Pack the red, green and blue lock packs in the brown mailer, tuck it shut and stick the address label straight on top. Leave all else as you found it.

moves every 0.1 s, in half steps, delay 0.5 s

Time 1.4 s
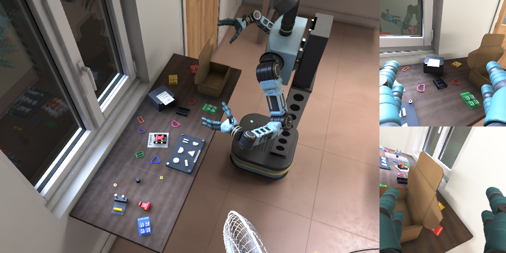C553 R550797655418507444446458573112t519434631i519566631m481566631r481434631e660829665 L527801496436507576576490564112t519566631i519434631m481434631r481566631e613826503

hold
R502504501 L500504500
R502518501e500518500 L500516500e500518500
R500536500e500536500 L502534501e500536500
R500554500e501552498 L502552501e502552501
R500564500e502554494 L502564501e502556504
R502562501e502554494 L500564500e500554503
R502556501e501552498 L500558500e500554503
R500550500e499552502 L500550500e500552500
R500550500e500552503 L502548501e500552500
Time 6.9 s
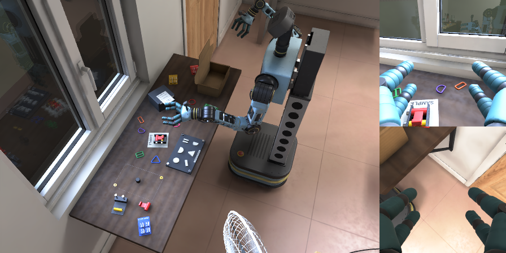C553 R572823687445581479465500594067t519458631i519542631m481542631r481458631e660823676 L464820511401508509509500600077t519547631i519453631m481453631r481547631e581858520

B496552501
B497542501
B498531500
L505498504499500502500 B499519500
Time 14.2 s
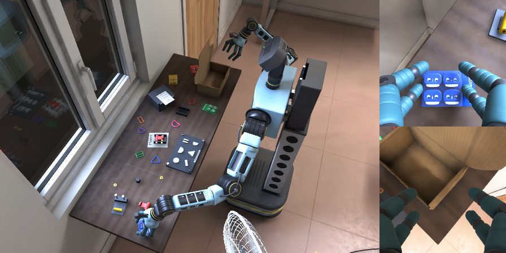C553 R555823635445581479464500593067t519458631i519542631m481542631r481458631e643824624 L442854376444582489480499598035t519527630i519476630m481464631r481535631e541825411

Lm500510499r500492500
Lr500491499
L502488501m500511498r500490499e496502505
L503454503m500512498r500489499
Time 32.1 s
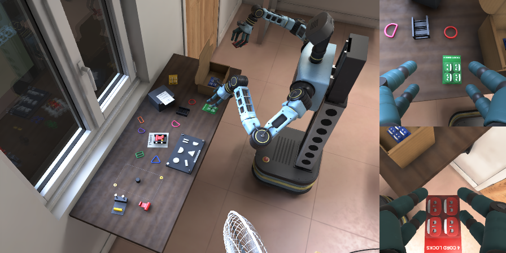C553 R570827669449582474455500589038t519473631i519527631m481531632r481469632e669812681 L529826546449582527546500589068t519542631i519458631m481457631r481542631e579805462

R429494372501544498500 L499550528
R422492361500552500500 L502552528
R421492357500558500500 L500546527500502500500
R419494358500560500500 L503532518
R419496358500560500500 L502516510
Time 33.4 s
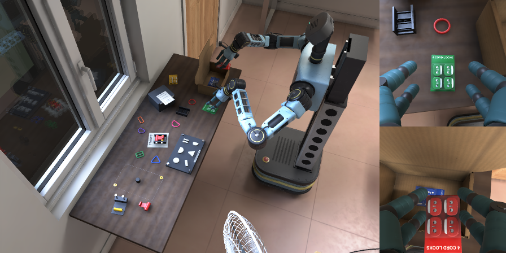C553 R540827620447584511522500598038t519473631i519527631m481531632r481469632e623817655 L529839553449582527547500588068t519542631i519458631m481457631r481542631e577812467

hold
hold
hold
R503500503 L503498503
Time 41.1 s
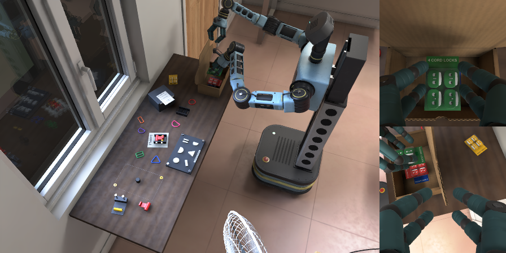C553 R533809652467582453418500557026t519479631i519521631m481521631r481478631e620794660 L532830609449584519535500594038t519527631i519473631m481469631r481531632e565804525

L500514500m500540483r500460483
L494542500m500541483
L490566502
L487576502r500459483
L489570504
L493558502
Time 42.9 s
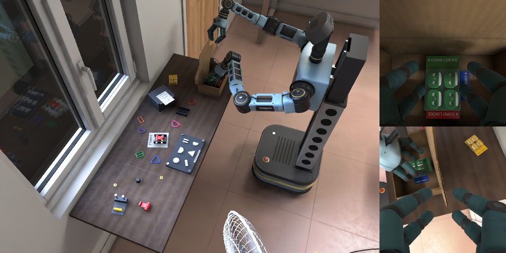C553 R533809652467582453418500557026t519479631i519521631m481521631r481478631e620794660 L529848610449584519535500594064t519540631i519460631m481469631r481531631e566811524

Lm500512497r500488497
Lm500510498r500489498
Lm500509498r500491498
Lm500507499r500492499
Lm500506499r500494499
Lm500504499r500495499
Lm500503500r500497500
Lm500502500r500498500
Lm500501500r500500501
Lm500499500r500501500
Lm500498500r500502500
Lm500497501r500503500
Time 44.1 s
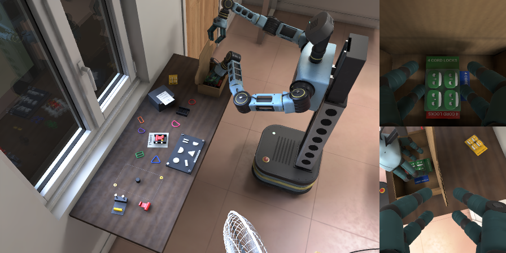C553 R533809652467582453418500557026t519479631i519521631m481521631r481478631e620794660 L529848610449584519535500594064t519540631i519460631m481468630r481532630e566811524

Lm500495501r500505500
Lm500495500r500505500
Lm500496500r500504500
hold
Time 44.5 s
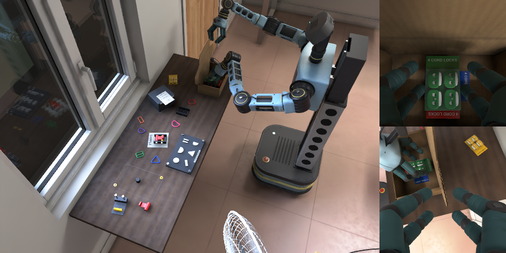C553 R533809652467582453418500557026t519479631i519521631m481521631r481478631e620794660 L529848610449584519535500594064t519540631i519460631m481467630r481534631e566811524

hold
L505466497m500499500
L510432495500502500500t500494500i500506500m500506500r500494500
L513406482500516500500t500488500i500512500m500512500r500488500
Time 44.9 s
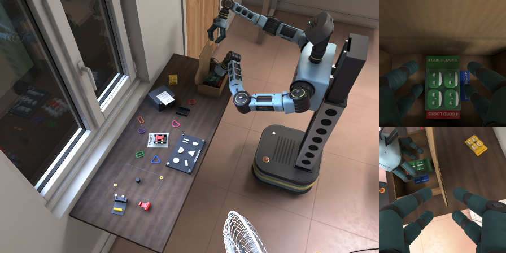C553 R533809652467582453418500557026t519479631i519521631m481521631r481478631e620794660 L529848610449584519535500594064t519540631i519460631m481462631r481538631e566811524

L510400467500534500500t500488500i500512500m500512500r500488500
L500396445502556501500t500488500i500512500m500512500r500488500e479476418
L488390429502574501500t500498500i500503500m500503500r500497500
L473394418502584501500t500495498i500508498m500508498r500492498
L463400415502588501500t500499500i500502500m500502500r500499500
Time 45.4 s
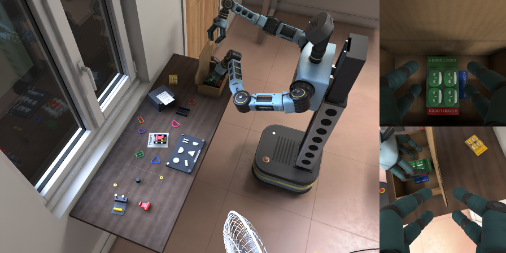C553 R533809652467582453418500557026t519479631i519521631m481521631r481478631e620794660 L529843610449584520536500593062t519539631i519461631m481461631r481539631e566809524

L450414414503590500500t500495499i500507499m500507499r500494499
L439426412503590500500t500497501i500502501m500502501r500498501
L419444411503590500500t500498500i500504500m500504500r500496500
L405462414503586503500t500499501i500500501m500500501r500500501
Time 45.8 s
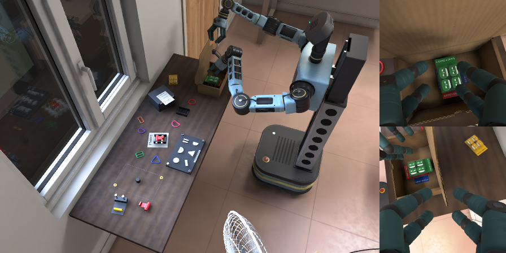C553 R533809652467582453418500557026t519479631i519521631m481521631r481478631e620794660 L530826603456583533560500580036t519526631i519473631m481474631r481526631e562804512

L405494436503574503500m500499500
L418518460503556503500i500499500
L449526482502532501500
hold
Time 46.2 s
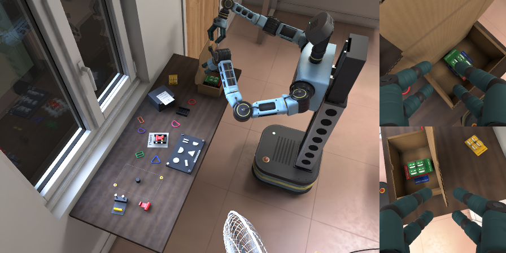C553 R533809651467582453418500557026t519479631i519521631m481521631r481478631e620794660 L523810588479583551592499539028t519522630i519478631m481479631r481522630e562799497

hold
hold
hold
L503500500499500502500
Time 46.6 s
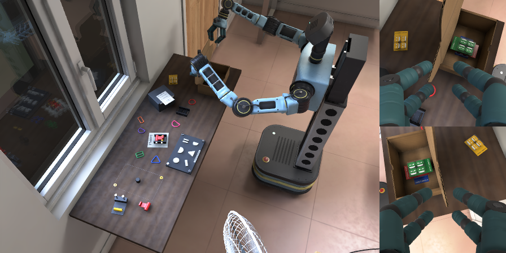C553 R533809651467582453418500557026t519479631i519521631m481521631r481478631e620794660 L507807576504582557600499494027t519521631i519478631m481479631r481522631e561793501

hold
R498510493 L502510507
R492528482 L504528520
R485546474 L505546534
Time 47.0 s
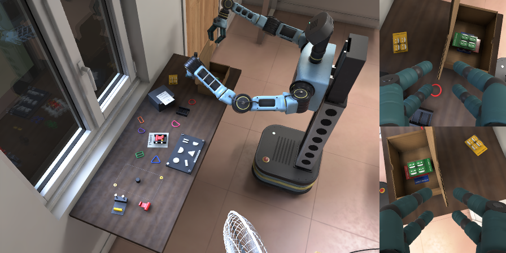C553 R533809651467582453418500557026t519479631i519521631m481521631r481478631e620794660 L504809576507582557599500488027t519521631i519478631m481478631r481522631e560792504

R481554470 L506554539
R485544474t500505500i500495500m500496500r500505500 L508544531t500494500i500505500m500505500r500495500
R495526482 L510526516
R504508490t500505500i500495500m500496500 Lt500494500i500505500r500494500
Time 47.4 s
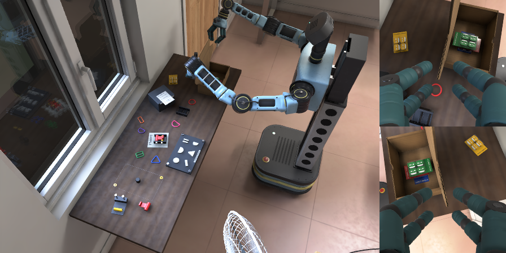C553 R533809651467582453418500557026t519479631i519521631m481521631r481478631e620794660 L504809576507582557599500488027t519521631i519478631m481478631r481522631e560792505

R510500495t500505500i500495500m500496500r500505500 L510500498t500494500i500505500m500505500r500494500
R508498497t500505500i500495500m500496500r500505500 Lt500494500i500505500m500505500r500494500
R508500497t500505500i500495500m500496500 L508498497t500494500i500505500m500505500r500494500
R508498497t500505500i500495500m500495500r500505500 L508500497t500494500i500505500m500505500r500494500
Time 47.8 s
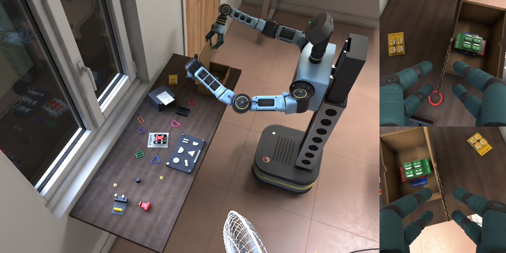C553 R530817647467582453418500557026t519479631i519521631m481521631r481478631e619798658 L505817581507582557599500488027t519521631i519478631m481478631r481522631e561795507

R508498497t500505500i500495500m500498500r500505500 L510500495t500499500i500505500m500499500r500494500
R508498497t500505500i500495500m500501500r500505500 Lt500500499i500505500m500499500r500494500
Rt500499500i500495500r500505500 L505498497i500505500r500495500
Rt500499500i500495500r500505500 Li500505500
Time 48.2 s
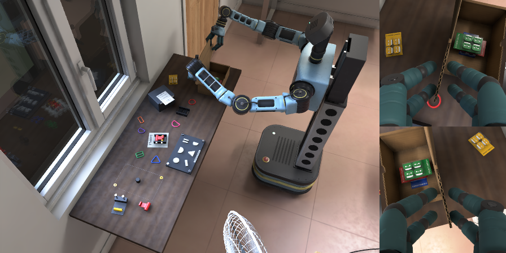C553 R530819646467582453418500557012t519486631i519514631m481516631r481485631e619800659 L506819583506582557599500488011t519512631i519485631m481485631r481514631e561797506

Rt500503499i500498499m500498499r500501499 Lt500496499i500504498m500506498r500496498
Rt500509497i500493496m500490497r500507497 Lt500491497i500510495m500513495r500490495
Rt500514494i500486492m500484493r500513493 Lt500486494i500516491m500519491r500484490
Rt500514493i500481489m500481491r500516491 Li500517490m500518491r500484490
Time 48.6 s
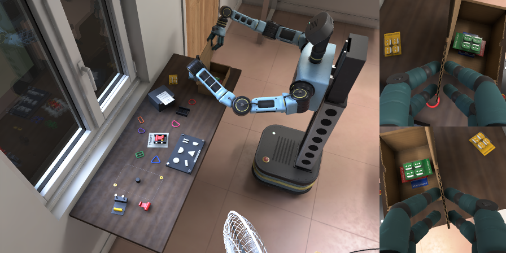C553 R531819645467582453418500557003t519491631i519510631m481514631r481490631e620801659 L507819582506582557599500488003t519509632i519490631m481486632r481508631e561797505

Rm500484493 Lt500488494m500517492
R504498501r500513493 L504498501r500485491
Rr500512493
hold
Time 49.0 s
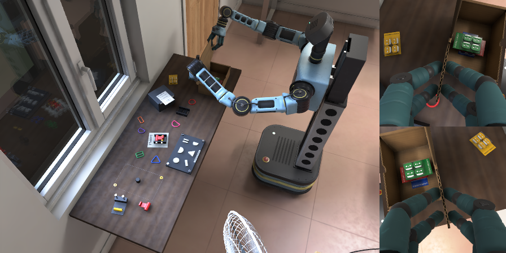C553 R531819645467582453418500557000t519492631i519507631m481514631r481495630e620801660 L507819582507582557599500488000t519509631i519493631m481487631r481503630e561797505

L504498498
R503498500
hold
R504498498500504500500 L504498498500496500500
R510498495500524500500 L511498499500476500500
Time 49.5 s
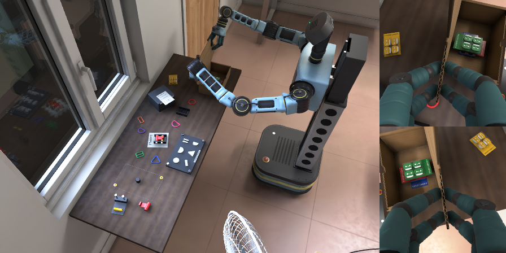C553 R531819645467582453418500557000t519493631i519507631m481511630r481497629e620801660 L507819582507582557599500488000t519507630i519493630m481489630r481502630e561797505

R516498488500548500500 L520498499500454500500
R521498482499564502500 L527498500502436501500
R524498476499570502500 L533498502503430503500e511528448
R521500473499570504500 L533500505503428503500
R517500472499570504500 L532500509503430503500
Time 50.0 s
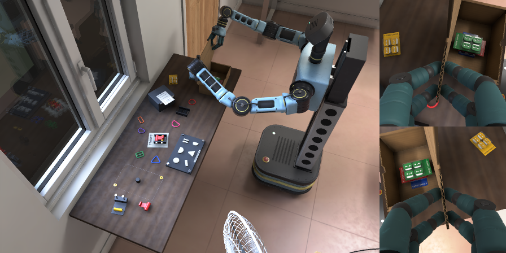C553 R531819645467582453418500557000t519493631i519507631m481511630r481497629e621801660 L508819582506582557599500489000t519507630i519493630m481489630r481502630e561798505

R515500471498570506500 L529500512505430504500
R511500470498572506500 L529500515506430502500
R509502468498572506500 L528502517506428502500
R506502468499570507500 L525502520506428502500r500486492
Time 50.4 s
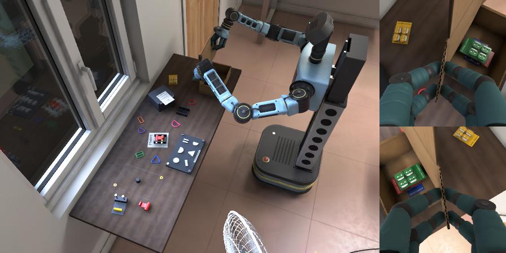C553 R533819644456582464436499577000t519493631i519507631m481511630r481497629e628809665 L510819582491582556599501515000t518507630i519493630m481488630r481502629e562801495

R505502467499570507500e471504472 L524502521506430505500
R505504467499568513500e469504468 L526504522508432509500
R510510467502562523500 L531510516514438520500
R519518469507552535500 L537518509521448531500
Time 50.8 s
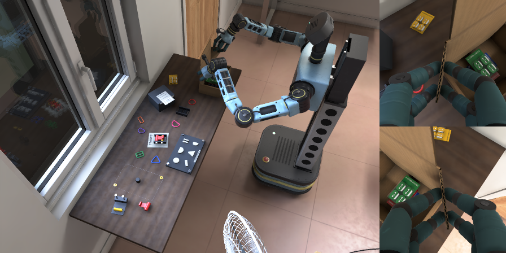C553 R536819640442580489478498598000t518493630i519507631m481511630r481497629e632813666 L515819583464580547581502559000t518507630i519493630m481488630r481502629e563803492

R531528474513530549500 L541526499523470544500
R538534480519508554500 L542532491522492554500t500492496i500514493m500513494r500489494e510524458
R537534488522492548500 L536532489515508550500t500497499i500505498m500504498r500496498e504488447
R531530492521486537500 L531528492510514543500t500501500i500499500m500499500r500501500e491424455
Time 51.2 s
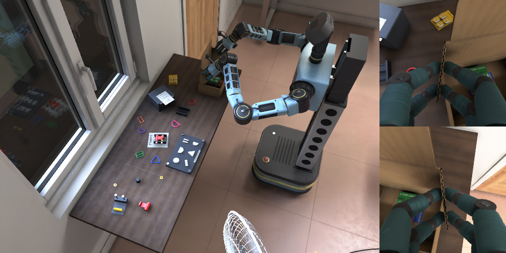C553 R537820635439578514520499598000t519494630i519507631m481511630r481497629e628814662 L518820586445578530550501587000t519507630i519493630m481488630r481502629e562803499

R522526496520484528500e562532517 L525526495505516534500t500503500i500497500m500497500r500503500e485348484
R515520498514488520500e549528508 L512520486503512524500t500506500i500497499m500495500r500505500e489340501
R510512498509492511500e528522501 L500512484499506513500t500515501i500489499m500485500r500519500e498388506
Rt500511495i500480489m500487494r500514492e511508502 Li500488498m500485500r500517501
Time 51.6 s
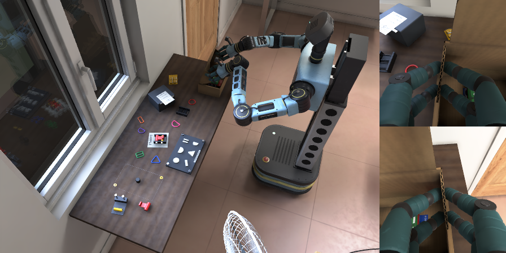C553 R541823631426559533542502591000t519494630i519507631m481511630r481497629e632821662 L524823586423559525529498596000t519506630i519493630m481489630r481502629e563808498

Lt500510501i500491500m500492501
R500504500503500500500 Li500496500m500501500
L500498497
Li500501500m500503500r500502500
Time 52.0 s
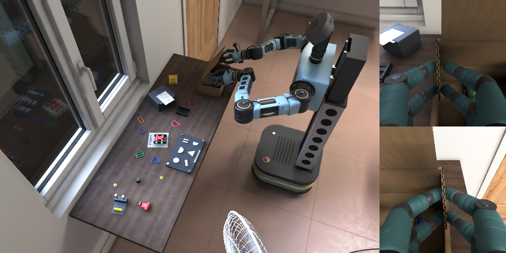C553 R545827630414540531534499594000t519494630i519508631m481510630r481496629e643827666 L529827586414538535538500593007t519509630i519486632m481485630r481505630e561789494

hold
Rt500512494i500477487m500486493r500517490 L519482493501498498500
Rm500485493r500518490 L547458483504496498500
L566438476518486489500
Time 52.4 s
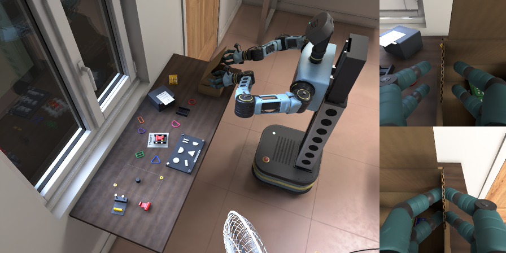C553 R546827630413538531533499594000t519494630i519508631m481509630r481496629e645828666 L528828584414537535538502592030t519522631i519476631m481474631r481521631e562783494

L571430474538472478500
L562430477557460465500
L557430481567452460500e498494506
L545432494569450457500
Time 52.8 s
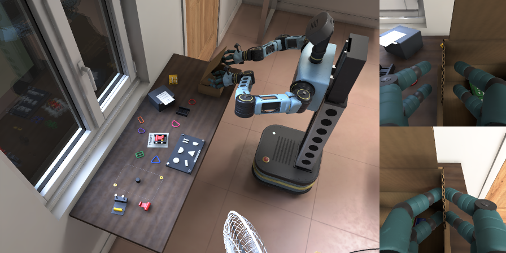C553 R546828630413537531533499594000t519494630i519508631m481509630r481496629e645828666 L529828584414537535538502592030t519523631i519477631m481477631r481523631e562783494

L532434515569450457500
L518438540571450456500e494488556
L507440559569450457500e494482564
L502444571568450459500e498482575
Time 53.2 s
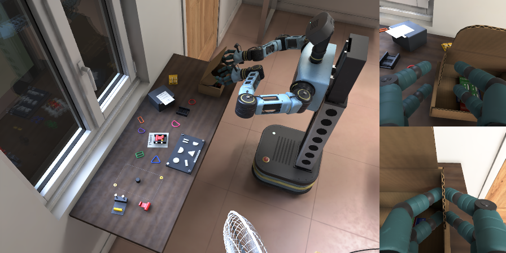C553 R546828630413537531533499594000t519494630i519508631m481509630r481496629e645828666 L540817580414541531525481595029t519523631i519477631m481477631r481523631e562781492

L501448575567452460500
L504460581560458465500
L507476583552466471500
L504498575537476479500
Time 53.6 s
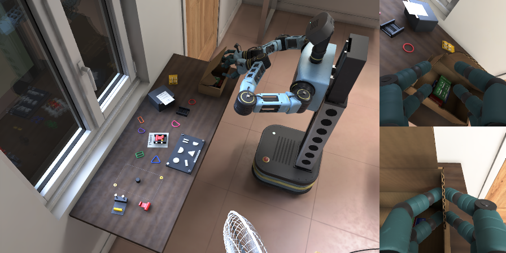C553 R546828630413537531533499594000t519494630i519508631m481509630r481496629e645828666 L546806581418551525488442580029t519523631i519477631m481477631r481523631e562780497

L495518557525484487500t500499500m500501500
L483534535514492493500t500495500i500504500m500505500r500496500
L473544522
L477540512t500495500i500504500m500505500r500496500
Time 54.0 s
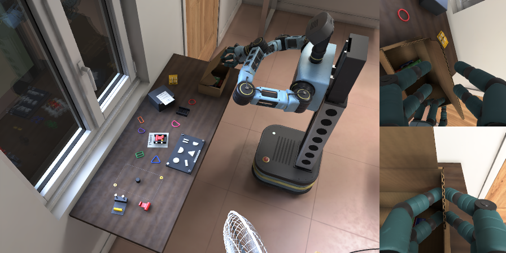C553 R546828630413537531533499594000t519494630i519508631m481509629r481496629e645828666 L546797594425561524452424544029t519523631i519477631m481477631r481523631e561778510

Lt500495500i500504500m500505500r500496500
Lt500495500i500504500m500505500r500496500
Lt500495500i500504500m500505500r500496500
Lt500495500i500504500m500505500r500496500
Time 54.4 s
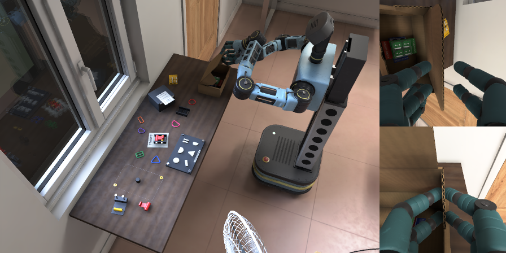C553 R546828630413537531533499594000t519494630i519508631m481509629r481496629e645828666 L545799605428564526440424524027t519521631i519478631m481478631r481523631e562781520

Lt500495500i500504500m500505500r500496500
Lt500495500i500504500m500505500r500496500
Rt499512494i500476486m500486494r500519489 Lt500500499i500504500m500505500r500496500
Li500504500m500505500r500496500
